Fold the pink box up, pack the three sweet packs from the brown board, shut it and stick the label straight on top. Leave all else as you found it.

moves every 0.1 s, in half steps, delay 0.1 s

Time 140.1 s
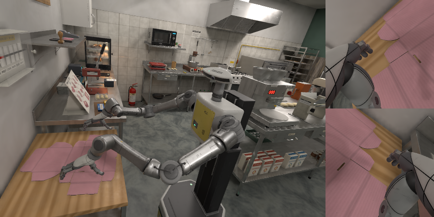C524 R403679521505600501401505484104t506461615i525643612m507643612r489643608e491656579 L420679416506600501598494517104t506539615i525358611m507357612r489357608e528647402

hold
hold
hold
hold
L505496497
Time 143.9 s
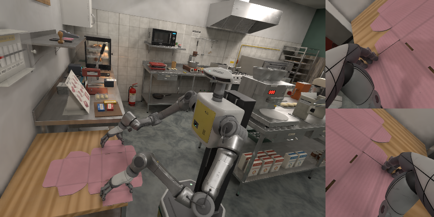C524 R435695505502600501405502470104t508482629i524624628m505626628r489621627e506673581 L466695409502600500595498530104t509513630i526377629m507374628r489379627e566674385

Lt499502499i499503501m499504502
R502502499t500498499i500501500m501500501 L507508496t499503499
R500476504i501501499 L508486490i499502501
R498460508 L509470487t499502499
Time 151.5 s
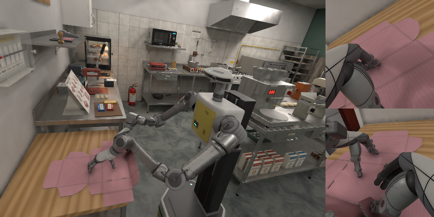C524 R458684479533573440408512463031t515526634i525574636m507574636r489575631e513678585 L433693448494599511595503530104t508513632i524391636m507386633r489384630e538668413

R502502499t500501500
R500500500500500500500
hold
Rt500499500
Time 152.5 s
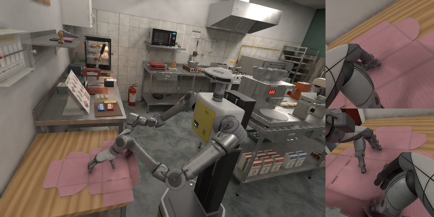C524 R459684478535574442408514463030t515528634i525574636m507574636r489575631e513678584 L433693448493599511595503530104t508513632i524391636m507386633r489384630e538668413

R495466492506500513500t499496500i500502500m500502500r500502500 L504498500i500494498
R491436482512502526500 L506466494506500494500t500498501i500495498m500500502r500501501
R495444473518504529500t499493500i500505500m500505500r500505500 L508458476513500494500
R502470466522504524500t500498500i500502500m500502500r500502500 L517466459519496493500t501495502i501500500m500502501r500501501
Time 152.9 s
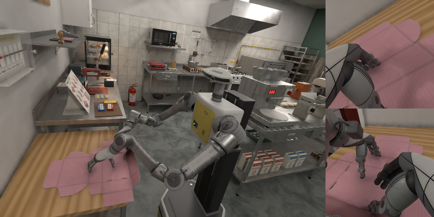C524 R457677476525580446407505464035t514524634i525576636m507576636r489576631e509676583 L433689447496599514595500530104t509512632i524390635m507386635r489385631e537668413

R504492457524504523500t500497500i500504500m500504500r500504500 L520480449522494493500i501501500m500505501r500505501e512494466
R502504454525506522500t500500501i500502500m500502500r500502500 L519488451522494493500t500495501m500502500r500507500
R498510456527506523500t499496500i500505500m500505500r500505500 L516488450521496492500t500483503i499507501m500506500r500508500
R501514460527506523500t500499500i500501500m500501500r500501500 L516488450521496492500t500499500i500496499m500502500r499500500
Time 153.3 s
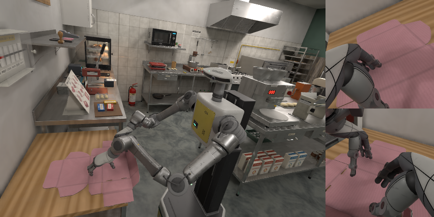C524 R456676468509592461405495468043t514521634i525580636m507580636r489581631e503673572 L437686438500596529594490533097t509505634i525396637m507389635r489391631e540667406

R502522466525504522500t499497500i500504500m500503500r500503500 L516488450521494492500t500500499i500496498m500505500r500501500
R502530470523504521500t500499500i500501500m500501500r500501500 L517488452522494493500t500502498i501498497m500506500r500504500
R504536476522504519500t499496500i500504500m500504500r500504500 L517488452522494493500t501495499i500506498m500509500r500509500
R504542481523504518500t500499500i500501500m500501500r500501500 L517488452521494492500t501492500i500508499m500506500r500510500
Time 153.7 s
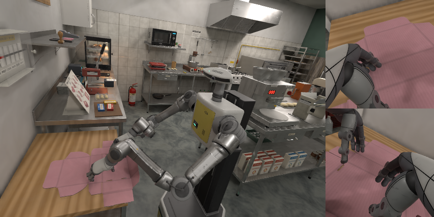C524 R455683461491598480406485470049t513518634i525584636m507584636r489584631e499672559 L441683426504589546591478534085t510500634i525398635m507398635r489397631e544667399

R503542486522504517500t499497500i500503500m500503500r500504500 L516488450519494493500t502490500i500505500m500505500r500511500
R501536490518504514500t499494500i500506500m500506500r500506500 L516490450519494493500t501495500i500506500m500506500r500505500
R502522496511502510500t499491500i500509500m500509500r500509500 L517490452521494492500t501497500i500506500m500509500r500505500
Rt499491500i500509500m500509500r500508500 L517490452521494492500t501496500i500507500m500510500r500505500
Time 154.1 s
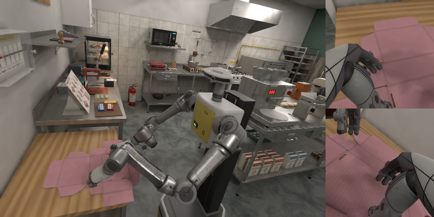C524 R455690459481598494407480470059t512513634i525589636m507589636r489589631e500673555 L443681417506582557589469534070t512492634i525405635m507405635r489406631e545666395

L513492454521494492500t501492500i500506500m500506500r500505500
R501500502 L507496455521494492500t501491500i500506500m500505500r500505500
Rt499496500 L502500461524488490500t501496500i500505500m500505500r500505500
Rt499496499 L498504466526484486500t501497500i500505500r500505500
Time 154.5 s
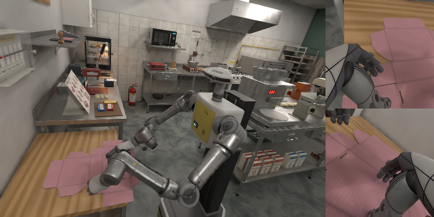C524 R455690459480598494407479470072t512508634i525596636m507596636r489596631e500673554 L446679408508571570585458533054t513484634i525413635m507414635r489412631e547664391

L494506471529482482500t500494500i500504500m500502500
L491506470529480482500t501486498i500508499m500503499r500502500
L491510470527480483500t500499500i500501500m500501500
R504500502498500501500 L491512470527482483500m500501500r500501500
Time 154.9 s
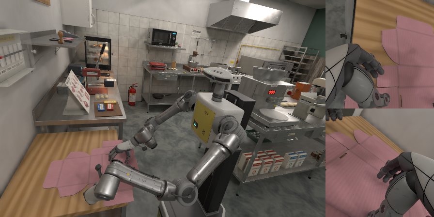C524 R455690459480598494407479470073t511506634i525596636m507596636r489596631e500673554 L444680401506553585573440532039t515474633i525421635m506418635r489417631e544661391

R504500502495500510500 L489510471528482485500
R507500503494500520500e508508516 L491510475525482484500
R509500504493500526500 L496504486515488490500
R508502505491500527500 L501500494505496497500
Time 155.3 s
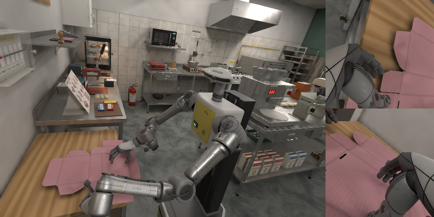C524 R456690459471595491409470470075t511505633i525596636m507596636r489596631e501674556 L441682396500534594562426527046t514480634i525418635m506418635r489417631e540655391

R508504505491500527500
R508502505492500524500 L499498510
R505502504493500516500t500501501 L488498545
L476498581
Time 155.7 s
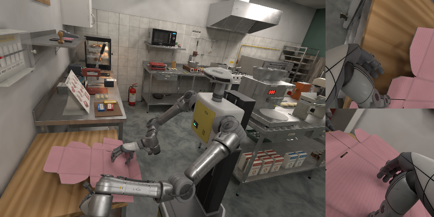C524 R457689460456588486416453472075t511504633i525596636m507596636r489596631e504677560 L441682397499533594561426527046t514480634i525418635m506418635r489417631e540655391

Rt500502501 L469498597
R498502501500500500500t500501500i500501500m500501500r500501500 L471498596
R499504494504500488500e488490484 L477498583
R498506485509500473500t500500499i500502500m500502500r500502500 L482498566
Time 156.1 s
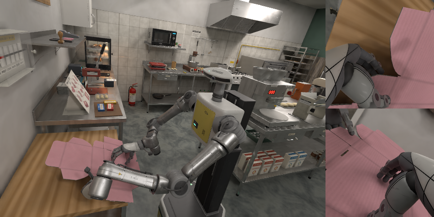C524 R457690460456589486416454473075t511505634i525596636m507596636r489596631e505677560 L434682417499534594561426527046t514480634i525418635m506418635r489417631e537659399

R500504481510500468500t500499500 L490498537
R498506482512500466500t500499500r500502500
R496504486512500466500
R493504493511500465500t500499500i500501500m500501500r500502500
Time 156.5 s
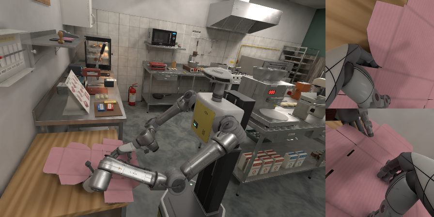C524 R456691456482598495407481470078t511504634i525598636m506598635r489599631e500673551 L432682423499533594561426527047t514480634i524416635m506418635r489417631e535660404

R492506495511500465500r500501500e478476469
R491510496511500465500t500499500i500502500m501502501r500501500e478472469 Li501504500
R489514497513500464500 Li501506500
R489516497513500464500m502502501 Li501508500
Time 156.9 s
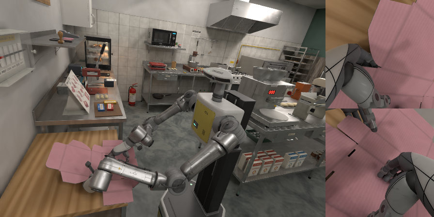C524 R455691455503600501405503469079t511503634i525598636m506598635r489600631e497669546 L432682423499533594561425527050t514480634i525413636m506416636r489417631e535660404

R494514499508500476500m502503501 Li500509499m500504499
R501516502 Li500508499m500505499r500502500
Ri501504499m501504500 Li500508499r500503500
Rm501505500 Lm500505499
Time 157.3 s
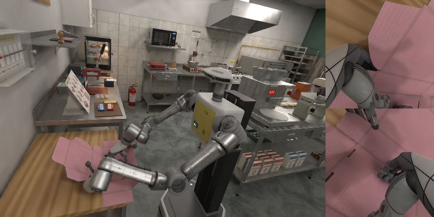C524 R455691455514599504406514470079t511503634i524597636m506598635r489600631e495666542 L432682423499533594561426527048t513480634i525417636m506417635r489416632e535660404

Ri501505500m501505501 Li500507499
Ri501505500 Lr500502499
Rm501506501 L504496502497500507500
Ri501505500 L512500504490500518500
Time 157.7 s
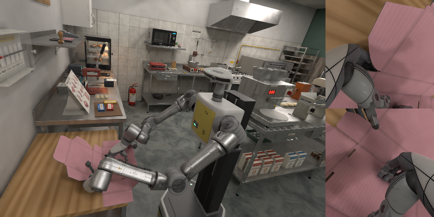C524 R455691455513599504406514470079t511503634i524598635m506598635r489600631e495666542 L432682423499534594562426527046t513480634i525419635m506418635r489418631e535660404

Ri501506500m501506501 L523502507485502528500
L529504508484502534500
Rm501507501 L527506509485502536500t500501500i499505499m500502500r500500501
Ri501506499 L524508508485502533500r500499500
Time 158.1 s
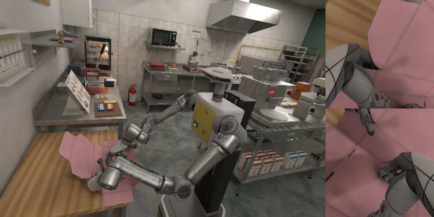C524 R455691455513599504406514470080t511503634i524598636m506599635r489600631e495666542 L436683424491543590576444534046t513480634i526418635m506418635r489418631e543670404

Ri501507499 L521510508485502533500i498504499m500501500r500498500
L521510508484502534500
L521510508484502534500t500501500m501500500r500498500
Ri502507499m502507501 L521510508485500533500
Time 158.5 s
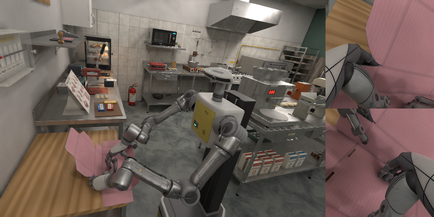C524 R455691455513599504406514470080t511503634i524598635m506599635r489600631e495666542 L439684425481551584587470538049t513481634i525415635m507418635r489416631e554679406

L521512508486500535500t500501500i499506500m500499500r500498500
Ri502508500m502508502 L520514509485498536500t500501500
Rm501508502 L520516509486496535500t500502500m499499499r500498501
L518516510486496535500m499499499
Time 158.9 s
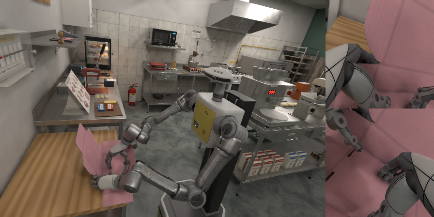C524 R455691455513599504406514470080t511503634i525599636m507599635r489600631e495666542 L442686426466554577591498541051t513482634i524414636m507416636r489414631e564687409

Ri501507499m501508501 L515520509485496533500i500507499m500498500
L513528509484496534500
L510538508485494533500t500501500i500506499r500499500
Ri501506498 L509542506485494533500i500505499m500499500r500499499
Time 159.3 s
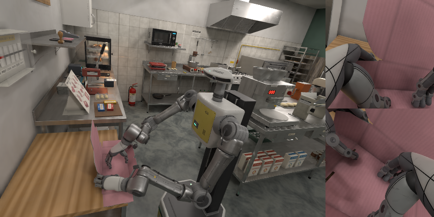C524 R455691455513599504406514470081t511503634i525600636m507599636r489600631e495666542 L444689427451552570587526542053t513484634i525415635m507415635r489413632e574693414

Ri501506498m501508501 L506542506486496527500i500504500r500500499
Ri500500499 L501544502491496515500i500503500
Ri499496501 Lt498510501
Ri499495501 Lt497515502i499503500
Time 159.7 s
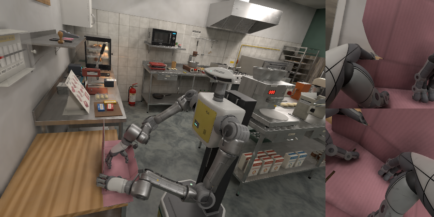C524 R455691455513599505406514470084t511503634i526605634m507601635r489600631e495666541 L445691428441547566580542542042t515473632i525416635m507414635r489413631e580696416

Ri499496501 Lt497517502
R497504511497500495500t500503500i500496500m500500501r500497500 Lt497520502i499502500
R500468533486500500500i500498500 Lt496522502
R497432556475502506500t500511501i500494501m499495500r500496500 Lt496524502
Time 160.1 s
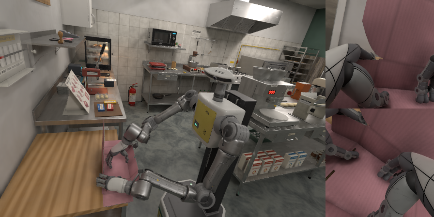C524 R456690456513599503406514469080t511504634i525599635m507602636r489598631e495666542 L445691428441547566580542542043t515474632i525415635m507414635r489413631e580696416

R499412567471502511500t501524499i499487501m500491499r500496500 Lt496526501
R496418569471502511500t500499500i500499500m500500499r500499500 Lt495528501i499501501
R487438570467502504500t499495499i500501499m500500499r500497500e517512586 Lt495530501
R478458570464500499500t499494500i500500499m500498500r500495500 Lt495531500
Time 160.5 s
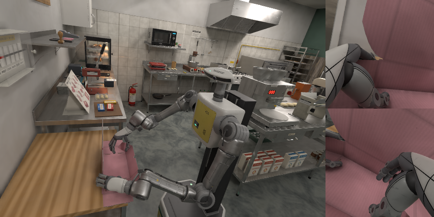C524 R455672471506597478405499469068t512512634i525594636m507598635r489595631e498670563 L445690427441547566580542542045t514475633i525414636m507414635r489413631e580696416

R473470574463498497500t501503500m500492501 Lt495533500
R471474575462498496500i500495500m500490500r500495500 Lt495534499i500501500
R470478573462500496500t501504500i500495500m500490500r500495500 Lt494535498
R467486575462500496500t501503500i500495500m500495500r500495500 Lt494536497
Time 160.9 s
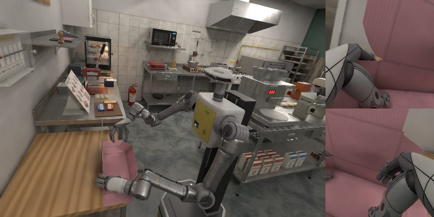C524 R450666484508589455405493469058t513514634i525589635m507588635r489589631e504673576 L445690427441547566580542542046t514476634i524415636m507414635r489413631e580696416

R457500582464498492500t501503500i500495500m500495500r500495500 Lt495533498i500502499
R446514586465498486500t501503500i500495500m500495500r500495500 Lt497516501r500504500
R439528583467498481500t501504500i500495500m500495500r500495500 Lt498511501i500501500r500507500
R432538569470498483500t501504500i500495500m500495500r500495500 Lt498510501
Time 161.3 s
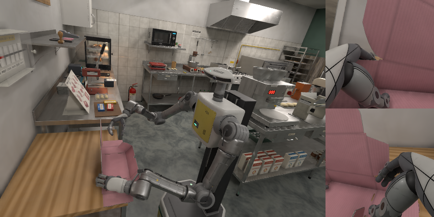C524 R441666501515573434405492469048t513518634i525583635m507581635r489582631e514676591 L445690427441547566581541542045t514476633i525415635m507414635r489415631e579696416

R422546542479500485500t501504500i500495500r500496500
R414556514485502488500t501504500i500495500m500497500r500497500
R410562495491502489500t501504500i500497500
R423558480495500492500t500505500i500498500m500498500
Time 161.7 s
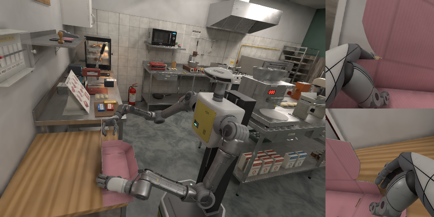C524 R425675508523560423405497469037t514523634i525576635m507576635r489577631e513674593 L445691428441547566580542542044t515474632i525413636m507414635r489420631e580696416

R461544453497500495500t501511498i500494499m500496499
R503530434t500501500i501500500m499500500
R535516435500504500500i500502500m500501500
R559510451500506504500
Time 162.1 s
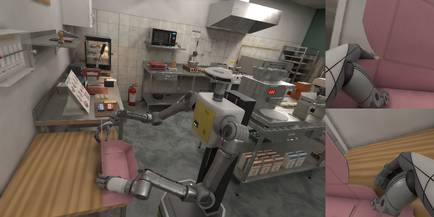C524 R419683499526557422405500469029t515529634i525574635m506574635r489577631e508674584 L445691428441547566580542542044t515474632i525413636m507414635r489420631e580696416

R576508471501514513500
R582506477506522520500e597572489
R575504465507522526500e596574461 Li500502500
R559504451509520530500i500498500e584564438
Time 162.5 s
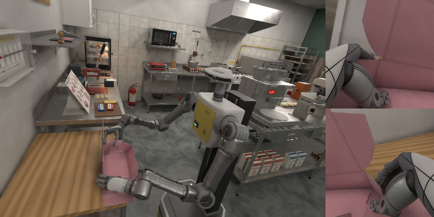C524 R434684493509561421402490481034t515526634i525578635m507576635r489577631e522686582 L445691428441547566580542542043t515473632i525413636m507414635r489420631e580696416

R539504442511520529500i500497500e569550421
R522504441513520528500
R508506441515518528500i501497500e540524421
R495506439518518529500e520512438
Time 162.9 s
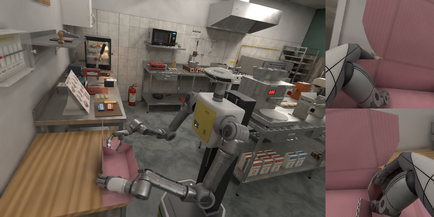C524 R440685483484566427405470494033t515526634i524575635m507576635r489577631e538697567 L445691428441547566580542542043t515473632i525413636m507414635r489420631e580696416

R483508440518520529500e502504447
R480506449515516524500i500501500e496500455
R487504468509508514500t500499500e495500473
Ri500502500e498500489
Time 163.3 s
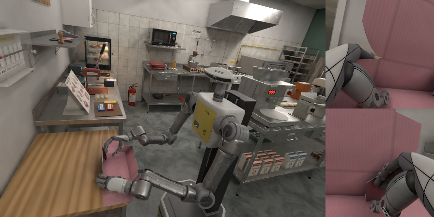C524 R437685473463569438412453501032t515526634i525574635m506575635r489577631e539698555 L445691428441547566580542542044t515473632i525412636m507414635r489420631e580696416

hold
Rm500501501
Rm500502501
R497502499t500499500i500502500m500503501r500501500
R498482508500492488500m500504500e459484540
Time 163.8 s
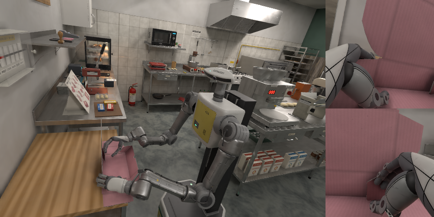C524 R437686472462569438412453501034t514525634i525575635m506575635r489577631e539698554 L445691428441547566580542542044t515473632i525412635m507414635r489420631e580696416

R500456519500484477500e422464575
R502442525498478471500t500498500i500503500m500506500r500503500
R506440525497476469500t500499500i500502500m500502500r500501500
R509444530497478469500t499497500i500503500m500503500r500503500
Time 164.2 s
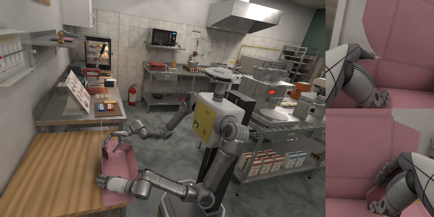C524 R438678475477572435407464493038t514524634i525578635m506579635r489578631e527693565 L445691428441547566580542542044t515473632i525412635m507414635r489420631e580696416

R512450537495480470500t500498500i500501500m500499500r500501500
R519470561491490475500t499496500i500503500m500502500r500504500
R530490585489504479500t500499500i500501500m500499500r500501500
R537504600486510481500t499496500i500504500m500503500r500504500
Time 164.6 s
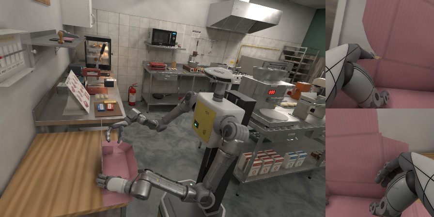C524 R442668484500571430403483483043t514521634i525580635m506581635r489581631e518684579 L445691428441547566580542542044t515473632i525412635m507414635r489420631e580696416

R539508603484512482500t500499500i500501500m500501500r500501500
R538514601484512482500t499496500i500504500m500504500r500504500
R539520596485512484500t500499500i499500500m500501500r500501500
R544538581487516487500t499496500i500504500m500504500r500503500
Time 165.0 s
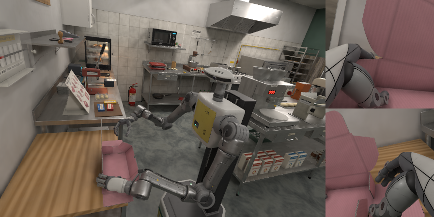C524 R451669506502562422400494493049t513518634i525583635m506583635r489584631e533687594 L445691428441547566580542542044t515473632i525412635m507414635r489420631e580696416

R549558566487524494500t500499500i500501500m500501500r500501500
R551576555487528499500t499496500i500504500m500504500r500503500
R554586549488528500500t500499500i500501500m500501500r500501500
R540588534491522501500t499497500i500503500m500503500r500504500
